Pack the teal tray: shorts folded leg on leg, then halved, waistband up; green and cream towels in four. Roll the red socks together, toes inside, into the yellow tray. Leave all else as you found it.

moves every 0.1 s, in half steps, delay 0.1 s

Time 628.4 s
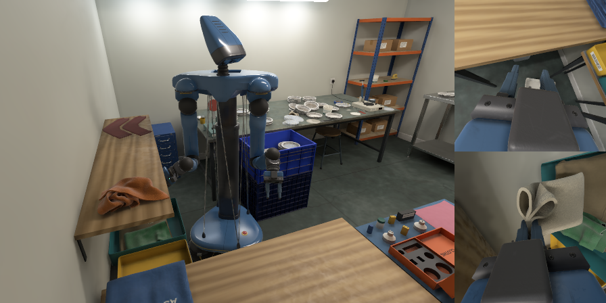C526 R391684521415540465536592516010e437693615 L553687499494564424400500507047e544694609

R456494483494504513500
R456494483495504510500
R457494485496504512500
R455496486496504512500
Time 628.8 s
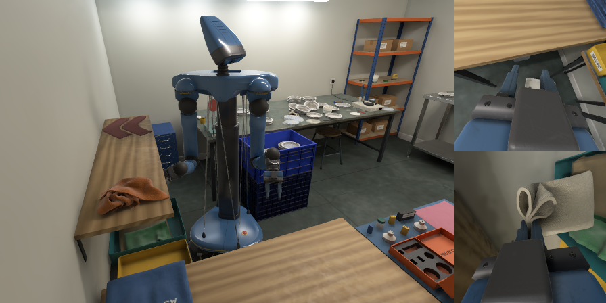C526 R381683517411530467528595511010e436693612 L553687499494564424400500507047e544694609

R456496483495506510500
R456496483497506509500
R457500485498506508500
R457504485498508504500
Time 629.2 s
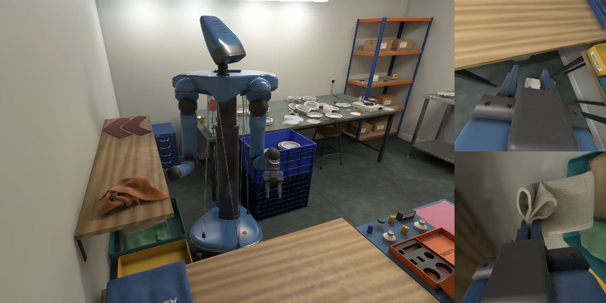C526 R371682513408523470522597508010e435692607 L553687499494564424400500507047e544694609

R460510485499508503500
R460514485499508503500
R463516486499508503500
R469512489498508501500
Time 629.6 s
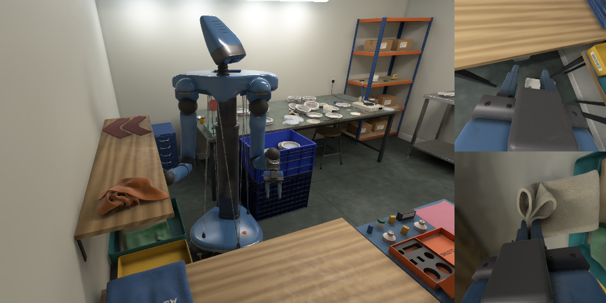C526 R362685509405522476521598506010e433691601 L553687499494564424400500507047e544694609

R478510492
R491504497499502503500
R499500498
hold
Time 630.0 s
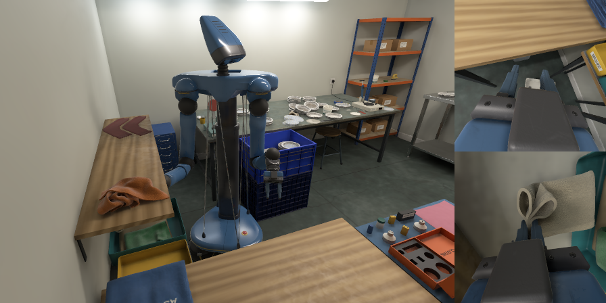C526 R358687508405521479520598506010e431690597 L553687499494565424400500507047e544694609

hold
hold
hold
hold
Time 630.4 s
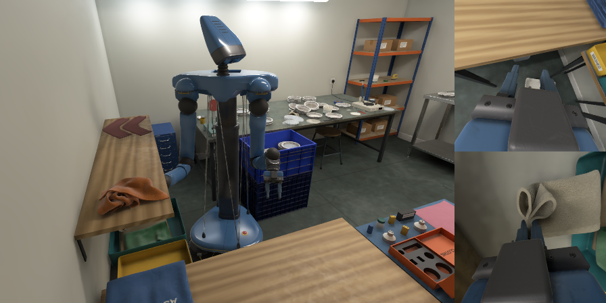C526 R358687508405521479520598505010e431689597 L553687499494564424400500507047e544694609

hold
hold
hold
hold
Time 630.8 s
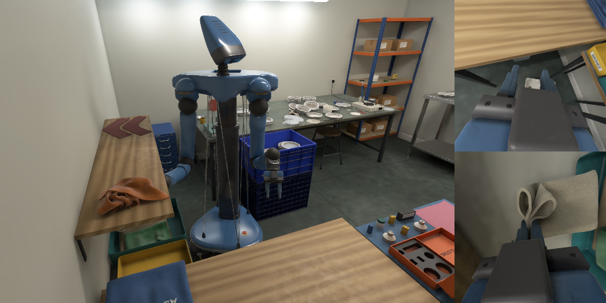C526 R358687508405521479520598505010e431689597 L553687499494564424400500507047e544694609

hold
hold
hold
hold
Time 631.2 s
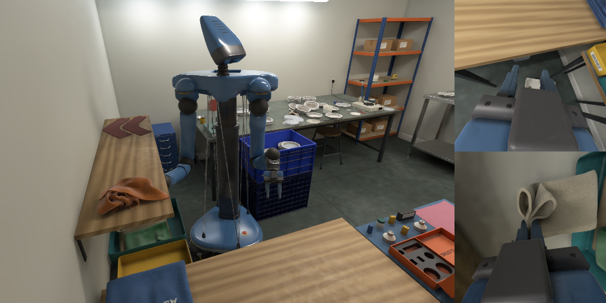C526 R358687508405521479521598505010e431689597 L553687499494564424400500507047e544694609

hold
hold
hold
hold
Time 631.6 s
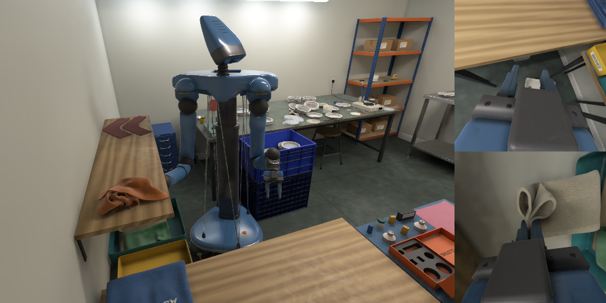C526 R358687508405521479521598505010e431689597 L553687499494564424400500507047e544694609

hold
hold
hold
hold
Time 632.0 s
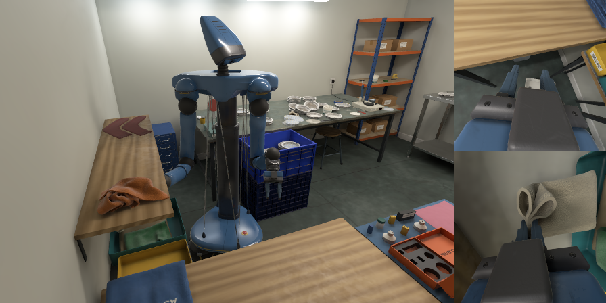C526 R358687508405521479520598505010e431689597 L553687499494564424400500507047e544694609

R499504503498504501500
R499510503499508498500
R499520503500510496500
R499530503500510493500
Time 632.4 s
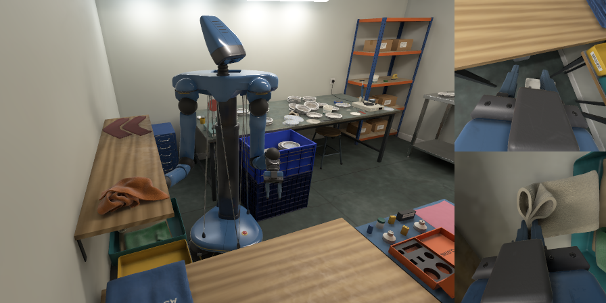C526 R358689508404522482522597504010e431689596 L553687499494564424400500507047e544694609

R499536503501506490500
R501534502500502488500
R509528503500498486500
R519522507500494486500
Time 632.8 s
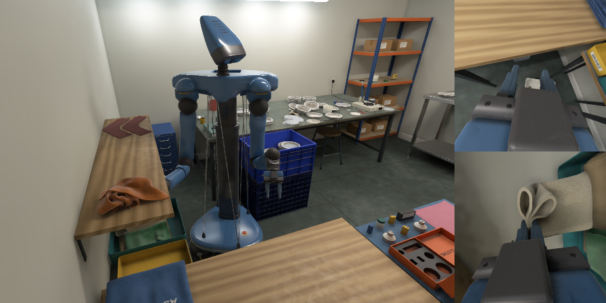C526 R358696508406530486530595504010e430689594 L553687499494565424400500507047e544694609

R527516509501492487500
R531514511501494487500
R531514511501494487500
R532516513503494486500
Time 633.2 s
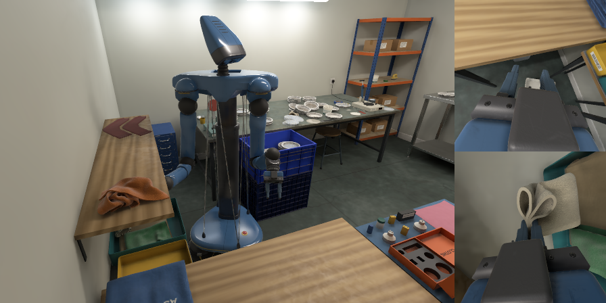C526 R364700510410539481539592507010e432690598 L553687499494564424400500507047e544694609

R531518511503496486500
R528520510501496487500
R529522512501496487500
R531522511503496486500
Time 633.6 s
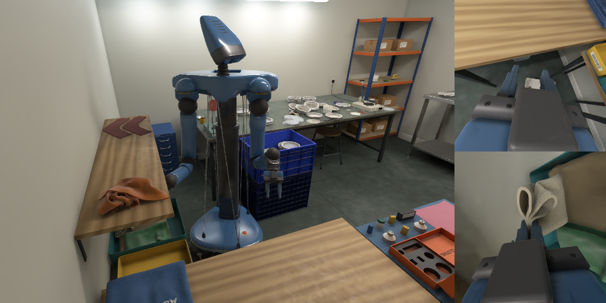C526 R371704513415548479547588511010e433691603 L553687499494564424400500507047e544694609

R528522510504496488500
R527522509504496488500
R527524509503496486500
R528526510505496485500
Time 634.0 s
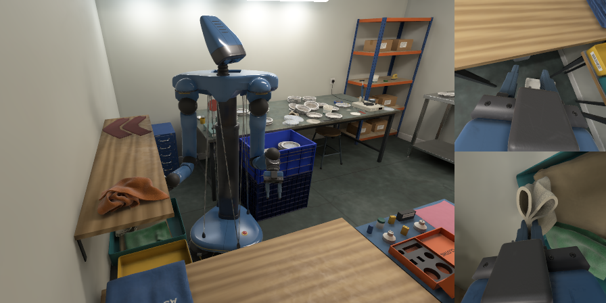C526 R377709515420556477554583515010e434692606 L553687499494564424400500507047e544694609

R526526512505496485500
R527526509503496486500
R527526509503496486500
R525526510506498487500
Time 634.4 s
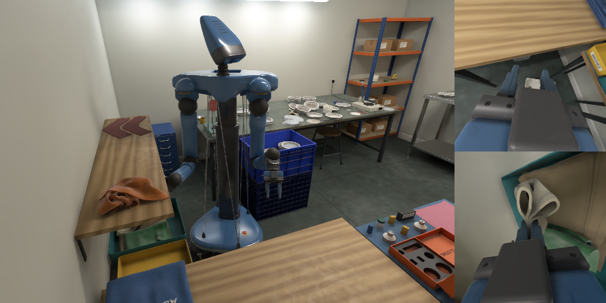C526 R384715517427564477561577518010e435692609 L553687499494564424400500507047e544694609

R525528510506498487500
R524528508503496486500
R524526508504496488500
R525526510504498488500
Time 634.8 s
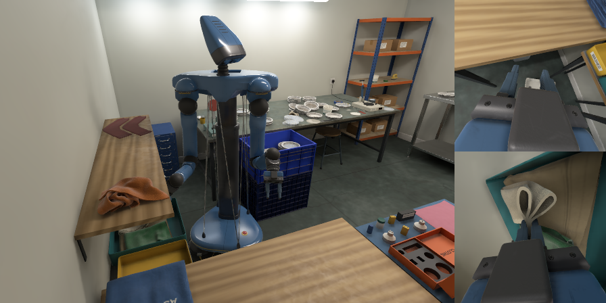C526 R389721519434571477568570522010e436693611 L553687499494564424400500507047e544694609

R525528510502498489500
R523528509503496491500
R523528509505496490500
R522528508504498488500
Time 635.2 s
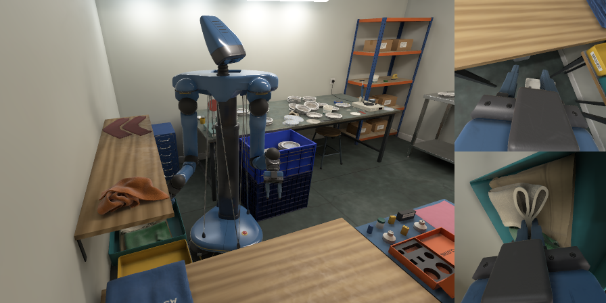C526 R394728522439576478572565526010e436693613 L553687499494564424400500507047e544694609

R519522507
R513516506501498494500
R508508502
R503502501
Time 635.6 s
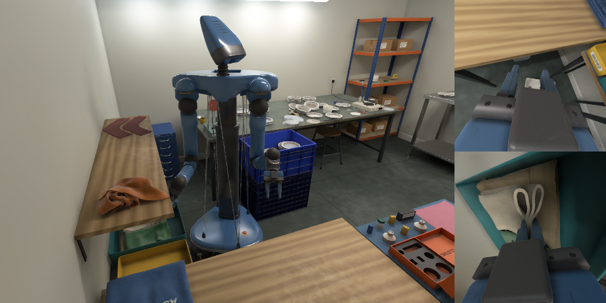C526 R398732523443579478574561528010e436693615 L553687499494564424400500507047e544694609

hold
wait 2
R497496499500500500513
R494494499500500500525
R493494497
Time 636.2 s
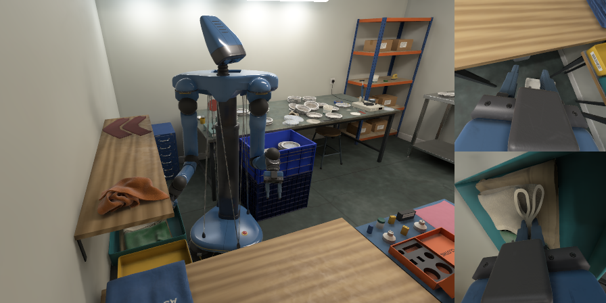C526 R398732523443579478574561528010e436693615 L553687499494564424400500507047e544694609

R493494497502500499537
R493494497
R493494497
hold
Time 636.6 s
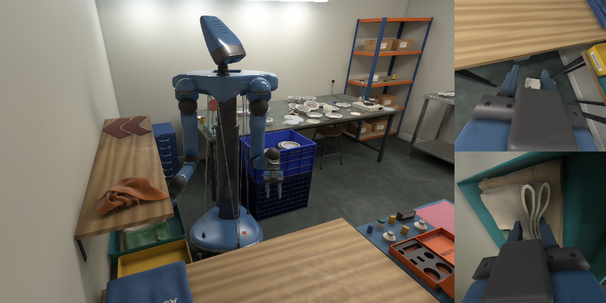C526 R396731522443579479574561528045e436693614 L553687499494564424400500507047e544694609

hold
hold
R504500502499500498500
R509498503501500497500
R514496507502500496500
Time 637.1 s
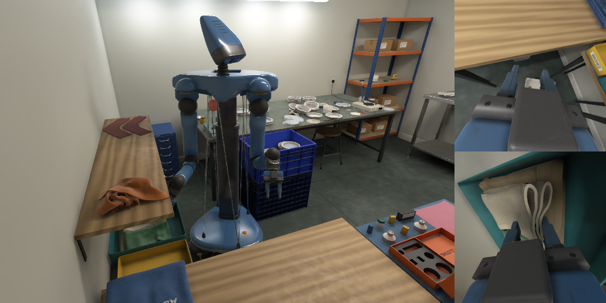C526 R396730522444580478575560528047e436693614 L553687499494564424400500507047e544694609

R517496508
R520494509501500497500
R519492507501500497500
R518488505501500497500
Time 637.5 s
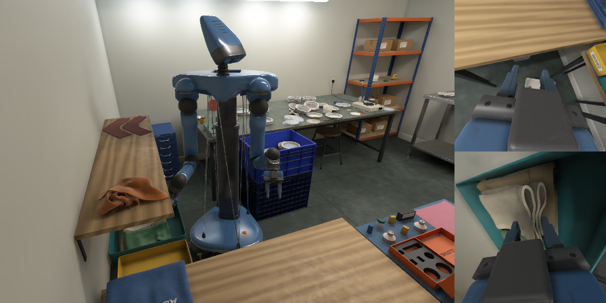C526 R400729524445581479576558528047e436693615 L553687499494564424400500507047e544694609

R516486506
R513484506
R510484505
R508486502
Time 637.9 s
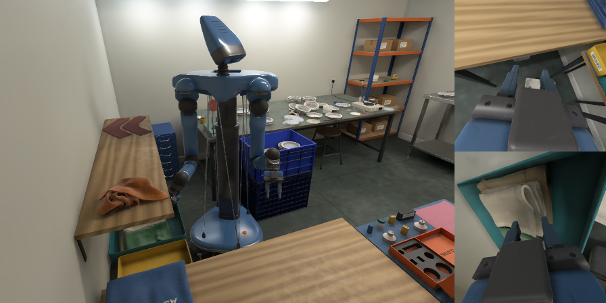C526 R403727525446582480577557529047e437693616 L553687499494564424400500507047e544694609

R506490501
hold
R500498500
hold
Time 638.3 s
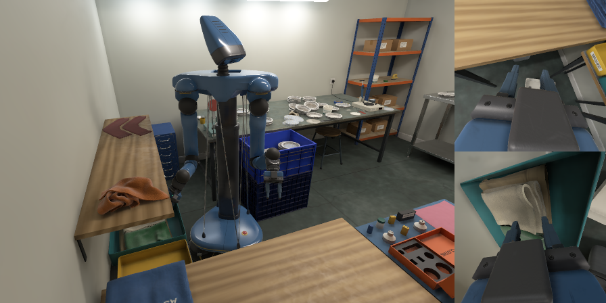C526 R404724526446582480577557529047e437693616 L553687499494564424400500507047e544694609

hold
R506490501
R512478504500498500500
R519466507499494503500
R524460511499492503500
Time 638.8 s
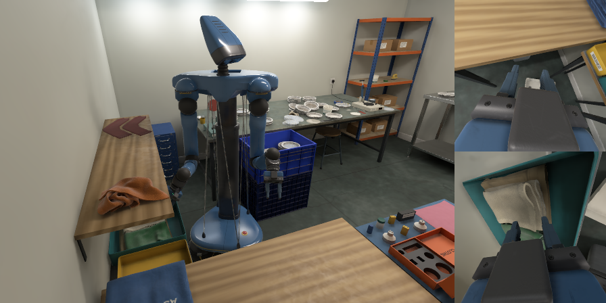C526 R406721526447582479576558529047e437693616 L553687499494564424400500507047e544694609

R526456512499492503500
R525456510499490503500
R525456510499486506500
R526456512499484506500
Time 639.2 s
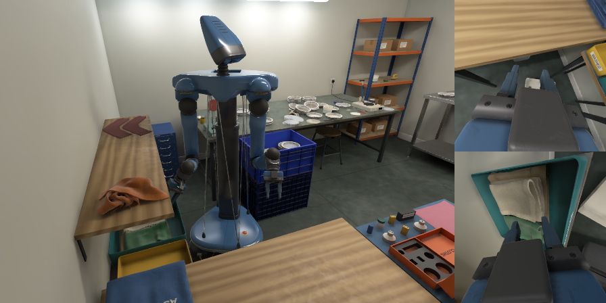C526 R412711528446580474572560535047e437693618 L553687499494564424400500507047e544694609

R525456513498484504500
R523458514496486505500
R521466510498488504500
R514476507499492503500
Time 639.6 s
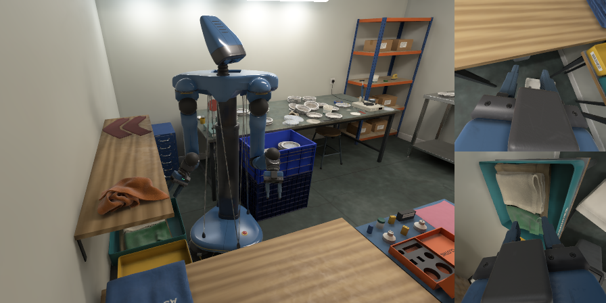C526 R418702531447577466565563541047e437694621 L553687499494564424400500507047e544694609

R508488505499496503500
hold
hold
hold
R504496500503494501500 L496496500500498500500
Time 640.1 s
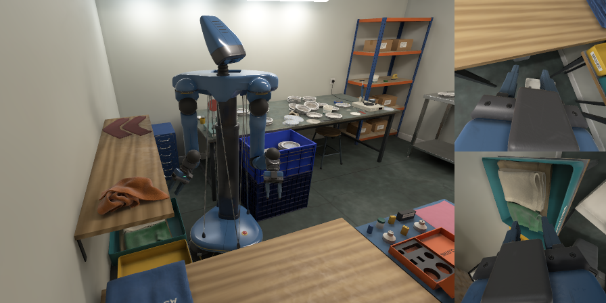C526 R419700532447577464563564543047e437694622 L553687499494564424400500507047e544694609

R509490499505486504500 L491494501
R514486496508478509500 L486490500502496499500
R518484495509472511503 L484486501503494501500
R518482495509472511500 L483486499503494501500
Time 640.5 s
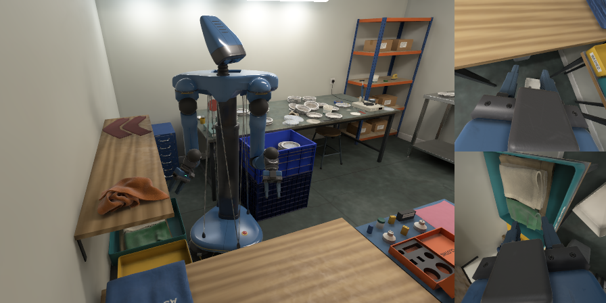C526 R421698532448576461556565552047e437694622 L551686499496565424400500505047e544694609

R518482495509472511504 L483488499502494499503
R520482494510470512500 L484488501500494500500
R520480494512470511500 L484486501501494502504
R519480493511470510500 L484486501503494501500
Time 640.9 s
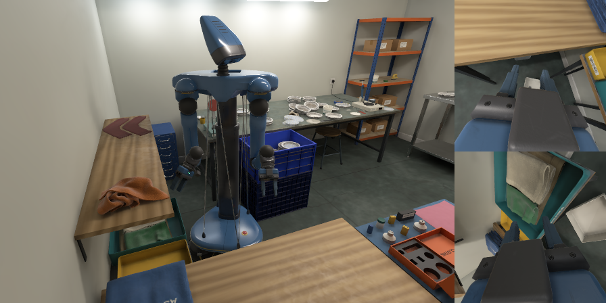C526 R425694531450575456537565567051e437694622 L548683499500566425400500500047e544694606

R518482491509470511500 L483488499502494499505
R516482492510470512503 L486488500502494499500
R517482494510472512500 L487488501503494501500
R516482492509472511500 L486488500503494501500
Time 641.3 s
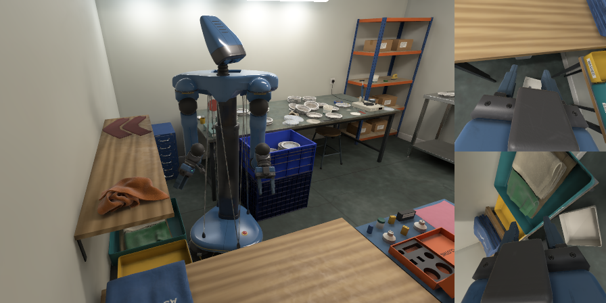C526 R429690529455574451514561578054e438694620 L544680499503567426400500495052e544693603

R515482490509470511500 L486488500502494499500
R514482489510472512500 L486488500502496499500
R514482489510472515500 L487490501503496501500
R512484490510472515500 L488490500501494502500
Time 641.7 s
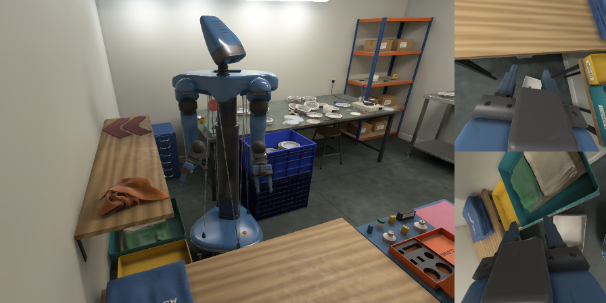C526 R433686527459574447491555583054e439693617 L541677499507568427400500491052e543693599

R512482490508472516500 L487490501500496500500
R514482489508472516500 L488488500502496499500
R514482489508474516500 L487488499503494501500
R513482487508474516500 L487490499
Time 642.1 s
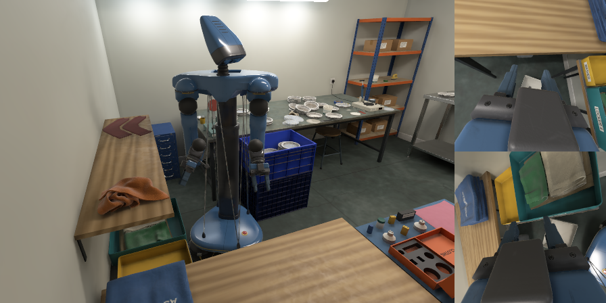C526 R436682525462573443466547582054e440693614 L538675499509569428401500487052e541692596

R513482487508472516500 L487490501500496500500
R513482487508472516500 L488490500500494500500
R512480485508474516500 L488490500503494501500
R512482485508474516500 L488490500503496501500
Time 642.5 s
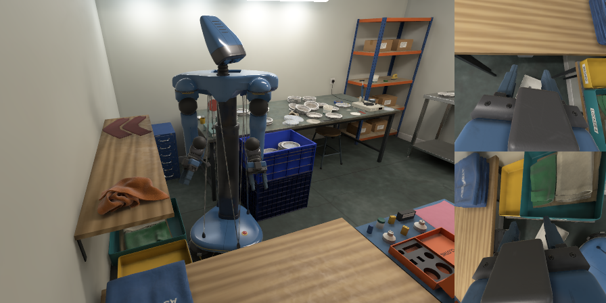C526 R439678522465572440444536575054e441693611 L535673499512569429401500483052e540692593

R514484484508472516500 L490490499503496501500
R514482484508472516500 L491492501502496499500
R511482484509472518500 L489492502500496500500
R511482484509472518500 L488490500501494502500
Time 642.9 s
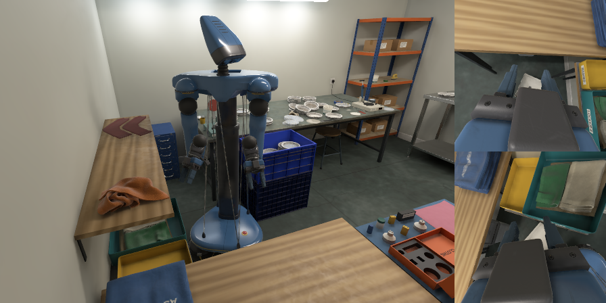C526 R442674518469571437426523563054e443692606 L533671499515571431402500480052e538691589

R511482484508474516500 L490490499503494501500
R511482484508474516500 L491492501502496499500
R510484482508474516500 L491492501500496500500
R509486485508478512500 L494494502501496502500
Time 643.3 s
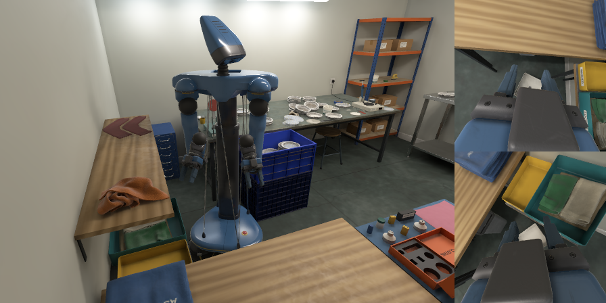C526 R444670514473571436412508547054e445690600 L531669499517571432403500476052e536690586

R506490491505484508500 L496496500
R502494496 L497496499500498500500
hold
R500500500500500500500
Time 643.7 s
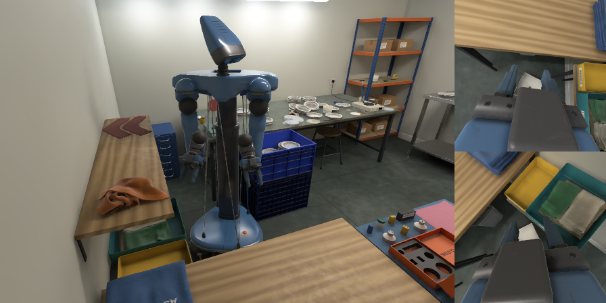C526 R446668512476572435407500536054e445689597 L530668499518572433404500474052e535689585

hold
hold
R500494500 L500494500
R500484500e500486500 L500486500e500486500
R500476500e498474504 L501476502e502474503
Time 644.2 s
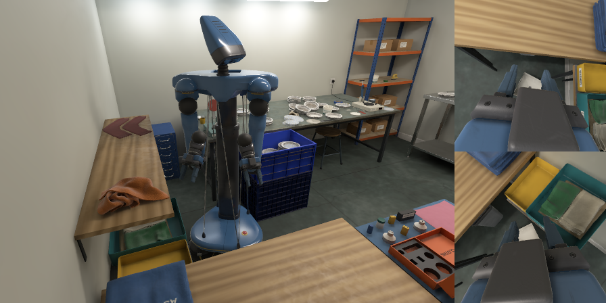C526 R446667512476572435407500536054e445689596 L530667499518572433404500474052e535689584

R500468500e499466506 L501468502e502464503
R499460503e500462500 L501460502e499460498
R499450503e503458493 L500450500e496458491
R500448500e503458491 L500450500e495456489
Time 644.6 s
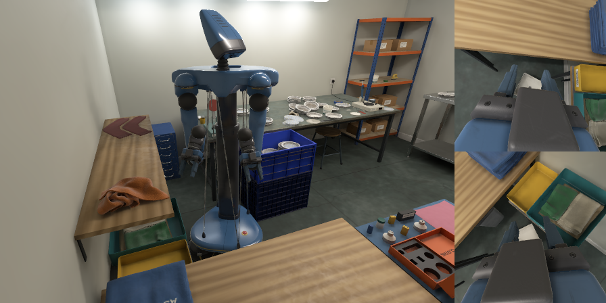C526 R446659512476572435407500536054e445682596 L530659499518572433404500474052e535682584

R502456499e502458496 L500456500e498458497
R500460500e499460503 L500460500e500460500
R500460500e499460503 L500460500e500460500
R500458500e500460500 L498460501e500460500
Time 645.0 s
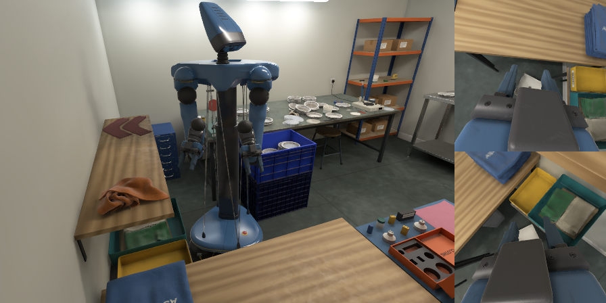C526 R446649512476572435407500536054e446672595 L530649499518572433404500474052e534673583

R500460500e499460503 L498462501e500460500
R500460500e499460503 L500460500e500460500
R500462500e499460503 L500460500e500460500
R500460500e500460500 L500458500e500460500
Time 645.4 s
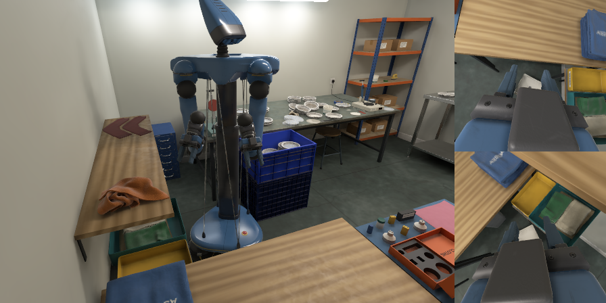C526 R446640512476572435407500536054e446663595 L530640499518572433404500474052e534664583

R498460501e499460503 L501460502e501460502
R498458501e499460503 L501460502e500460500
R501458502e500460500 L500460500e499460498
R501458502e500460500 L500458500e499460498
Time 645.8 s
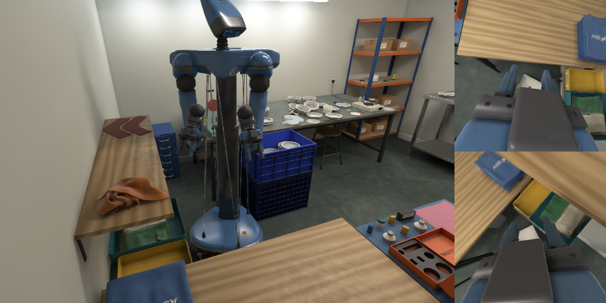C526 R445631512476572435407500536054e446654595 L530631499518572433404500474052e534655583

R500460500e500460500 L500460500e500460500
R500462500e498460501 L500460500e500460500
R500460500e500460500 L500460500e500460500
R500460500e500460500 L500460500e500460500
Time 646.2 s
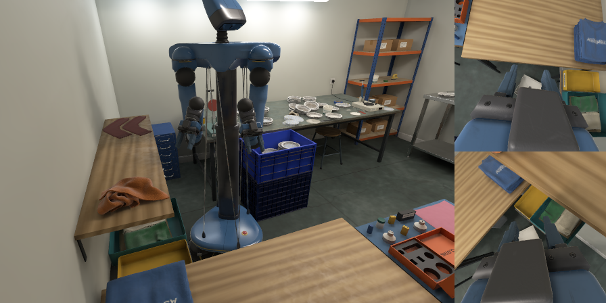C526 R446622512476572435407500536054e446645595 L530622499518572433404500474052e534646583

R500460500e498460501 L500460500e500460500
R500460500e499460503 L501462502e501460502
R500462500e499462506 L501464502e500460504
R500470500e498464511 L500468500e503462508
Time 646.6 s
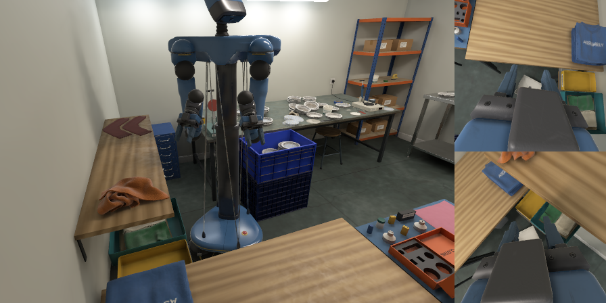C526 R446613512476572435407500536054e446636595 L530613499518572433404500474052e534637583

R501480502e498472511 L498478501e503472508
R501488502e499486506 L498488501e500486504
L500496500
hold
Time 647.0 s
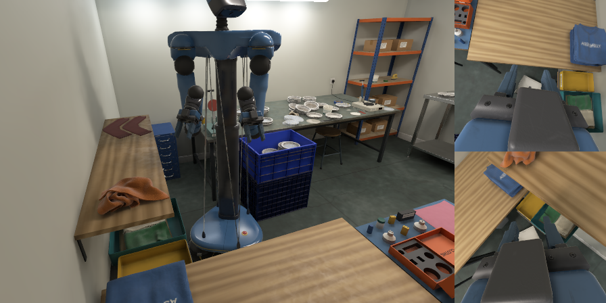C526 R446610512476572435407500536054e445630597 L530610500518572433404500474052e535631585

hold
hold
hold
B499499496
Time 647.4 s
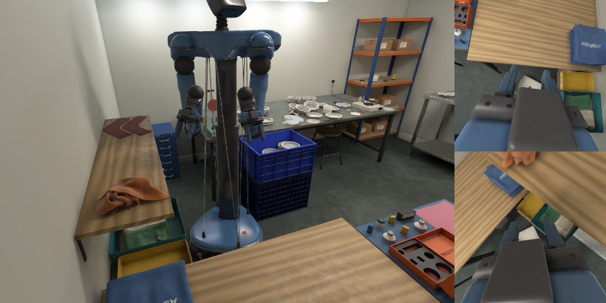C526 R446610512476572435407500536054e445630597 L530610499518572433404500474052e535631585

B497496486
B493493471
B490489456
B487486444
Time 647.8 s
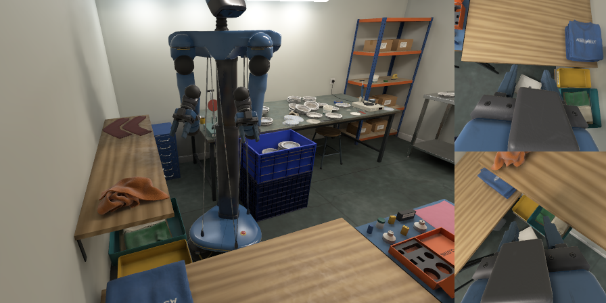C526 R437610517471572437409500542054e442630600 L520610499514572432402499480052e531631585

B485483436
B484483432
B484483431
R503498501 B484484433
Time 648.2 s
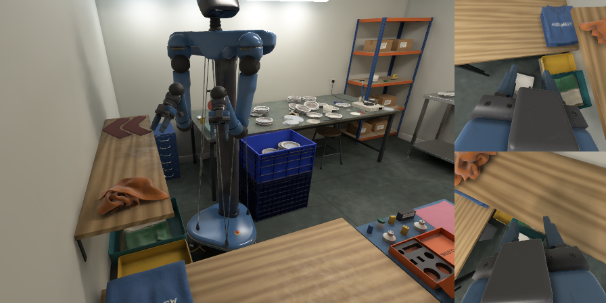C526 R407610539460572444419501559054e430630618 L484610505500572430400500500052e514631586

B486485439
B488488449
B491491461
B495494475
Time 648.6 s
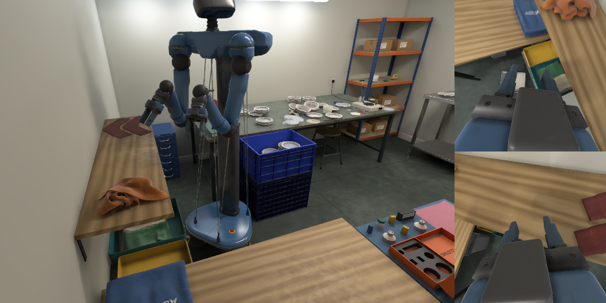C526 R386609563450572452431501572054e422630637 L456609515488572431401500517052e499631590

B498497489
B500498492
B499496484
B498491471
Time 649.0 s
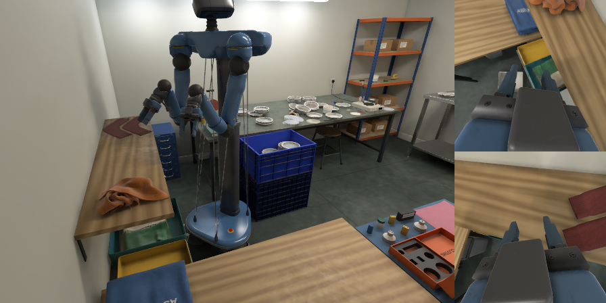C526 R381609568448572454434500575054e420630643 L450610518485572432402500522052e495631591

B496487459
L493494512499500498500 B495484449
B494482441
B494480434
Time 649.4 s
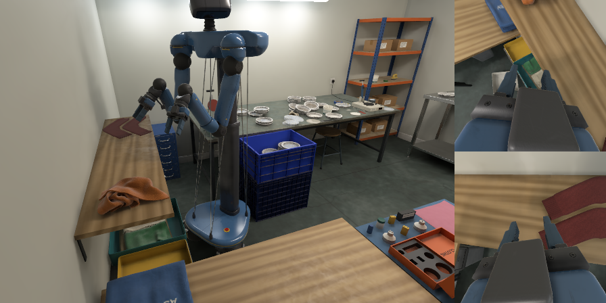C526 R366610587442572462445500583054e416630654 L428610528476572435406500535052e483631594

B493480429
L503500498 B493480426
B493479425
B493479426
